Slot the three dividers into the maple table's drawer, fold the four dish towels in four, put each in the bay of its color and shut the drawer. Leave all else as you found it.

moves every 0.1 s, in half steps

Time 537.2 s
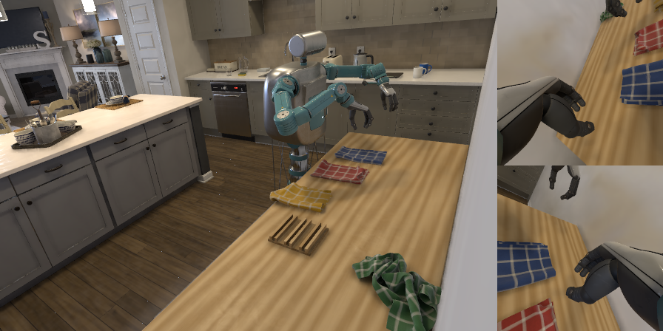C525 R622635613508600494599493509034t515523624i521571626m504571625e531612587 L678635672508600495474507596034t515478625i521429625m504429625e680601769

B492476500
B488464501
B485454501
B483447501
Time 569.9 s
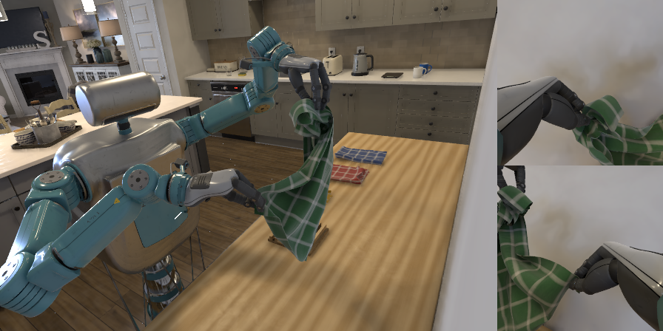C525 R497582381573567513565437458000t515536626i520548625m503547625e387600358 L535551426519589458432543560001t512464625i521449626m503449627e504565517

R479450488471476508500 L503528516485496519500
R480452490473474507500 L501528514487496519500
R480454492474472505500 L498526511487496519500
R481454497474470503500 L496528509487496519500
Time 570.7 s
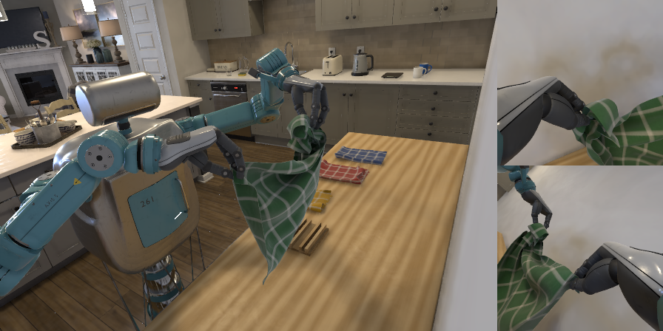C525 R490564379564575513575434510000t515537625i520549625m503547625e384585357 L533562429499582442420534549001t512464625i521449626m503449627e508578527

R485460507478466500500 L489528506489498516500
R485460509478468500500 L489528504487498517500
R485462509479468498500 L487528505487496519500
R484464511479466496500t503525490 L484528501489496518500
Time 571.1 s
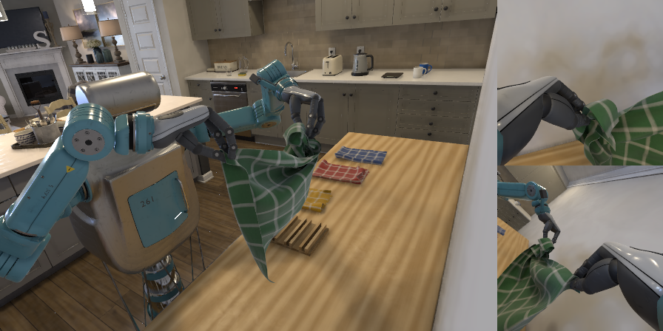C525 R486554381561578517567439541000t514538625i520548625m503547625e390581359 L529568430490574434414527544001t512464625i521449626m503449627e509584531

R484466511481466496500 L482528501489498516500e500518522
R485468515482466493500 L480528500487498517500e500520520
R485472517482466491500 L478528500487496519500
R483472519484466491500 L475528497487496519500
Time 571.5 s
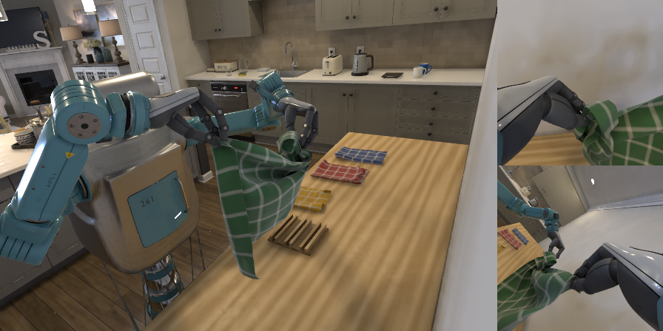C525 R482547384560577521551443565000t514538625i520548625m503547625e397576363 L525574430482566427410519540001t512464625i521449626m503449627e509589535

R483476519486466490500 L473528495489498516500
R484476523486466488500 L472528493489498516500
R484478523486466488500 L470528493487498517500
R484478523486464488500 L471528495487496517500
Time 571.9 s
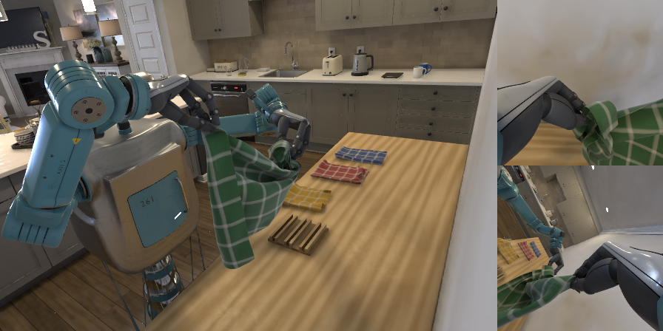C525 R479542389560575528528448581000t514538625i520548625m503547625e402571367 L518580428476557421408511536001t512464625i521449626m503448627e509595537

R484476523486464488500 L471528495489496518500
R484478523486466490500 L472526493489498518500
R486480521488470490500 L475524495489498516500
R488486514490478492500 L481518496492498512500
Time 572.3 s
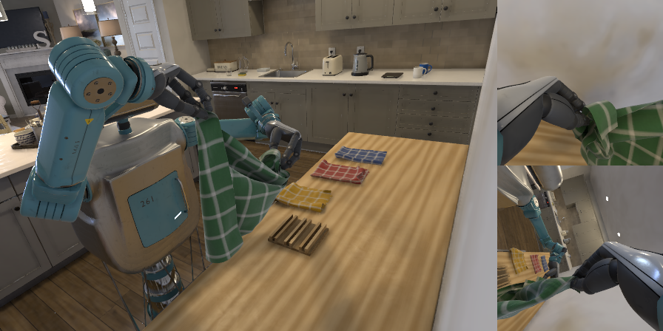C525 R476537394558573536502455589000t514538625i520548625m503547625e408563374 L512585427471547416406502534001t512464625i521449626m503448627e509601539

R494490509493486495500 L487512496495498507500
R497494505 L491506498
R498498502500498500500
hold
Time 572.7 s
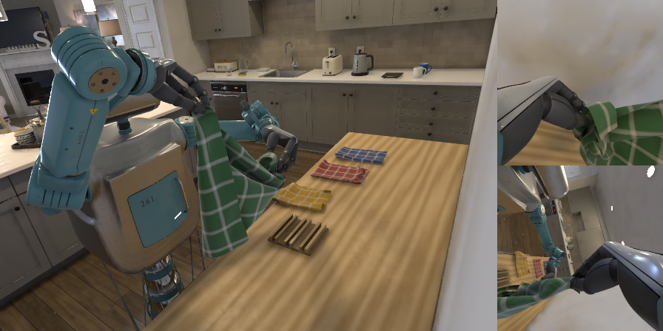C525 R475536396557573537495458591000t514538625i520548625m503547625e409560377 L510586427471544415406500533001t512464625i521449626m503448627e508602539

hold
hold
hold
hold
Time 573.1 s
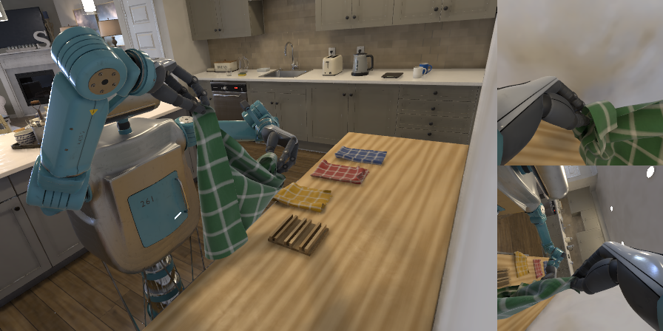C525 R474536396557573537495458590000t514538625i520548625m503547625e409560377 L510586427471544415406500533001t512464625i521449626m503448627e508602539

Lt506473490
Lt505484494i500505497m501502497
Lt504506499i500482502m501486500
Lt504523500i500469501m501473499
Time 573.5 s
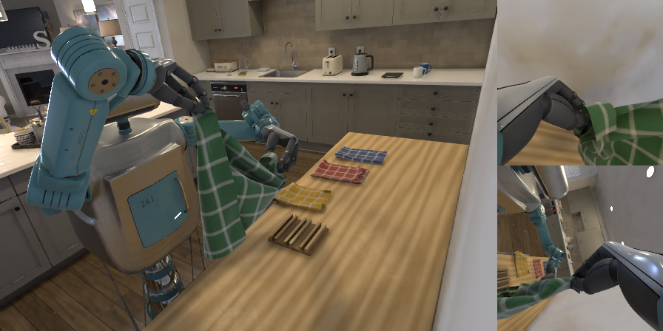C525 R474536396557573537495458590000t514538625i520548625m503547625e409560377 L510586427471544415406500533003t513463624i522445626m503444627e508602539

Lt502529500i499474500m501469499
Li500483498m501480498
Lt500510499i500492499
hold
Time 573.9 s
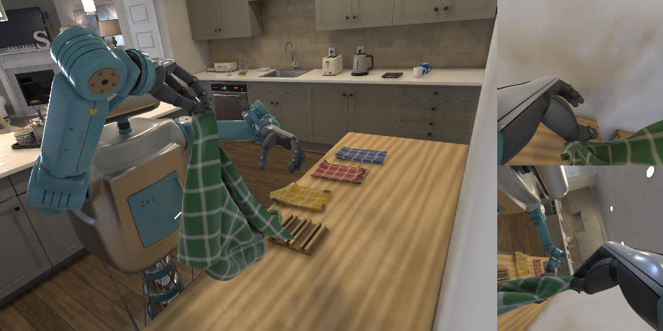C525 R474536396557573537495458590000t514538625i520548625m503547625e409560377 L510586427471544415406500533059t515491625i521418626m504416625e508602539

Li500498500
hold
Lt500499500
hold
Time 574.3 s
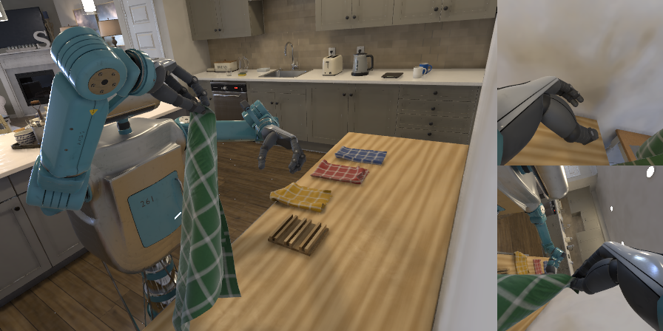C525 R474536396557573537495458590000t514538625i520548625m503547625e409560377 L510586427471544415406500533061t515491624i521416626m505416625e508602539

hold
hold
hold
hold
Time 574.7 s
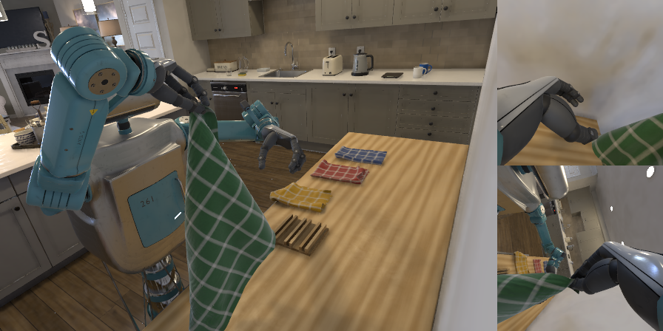C525 R474536396557573537495458590000t514538625i520548625m503547625e409560377 L510586427471544415406500533060t515491624i521416626m505416625e508602539

hold
hold
hold
hold
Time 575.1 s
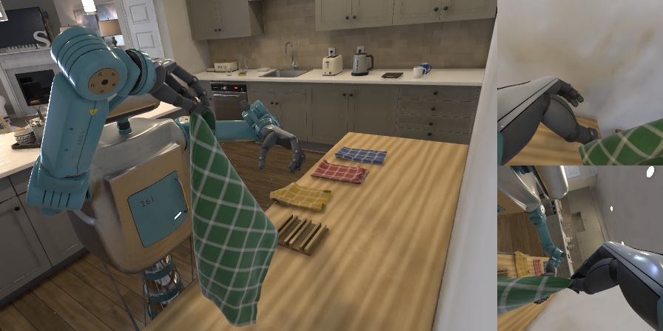C525 R474536396557573537495458590000t514538625i520548625m503547625e409560377 L510586427471544415406500533060t515491624i521416626m505416625e508602539

hold
hold
hold
hold
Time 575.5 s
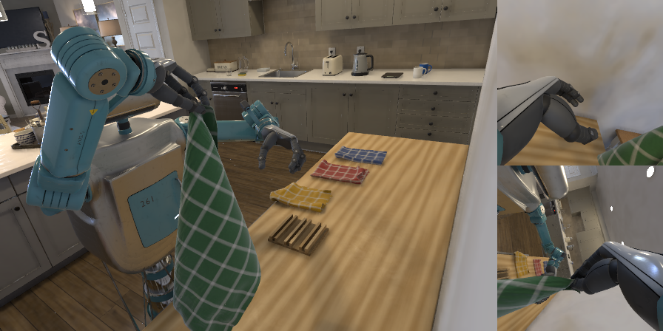C525 R474536396557573537495458590000t514538625i520548625m503547625e409560377 L510586427471544415406500533060t515491624i521416626m505416625e508602539

hold
hold
hold
hold
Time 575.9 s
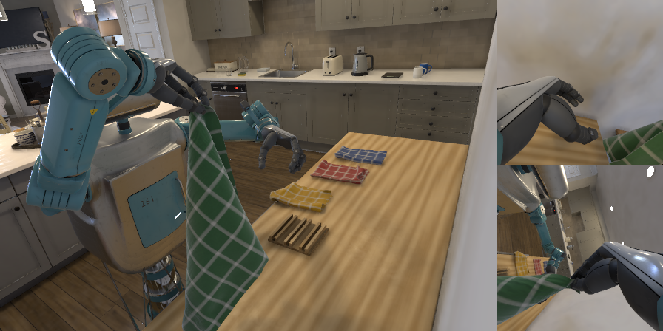C525 R474536396557573537495458590000t514538625i520548625m503547625e409560377 L510586427471544415406500533060t515491624i521416626m505416625e508602539

hold
hold
L505504503496502501500
L507510507494502501500
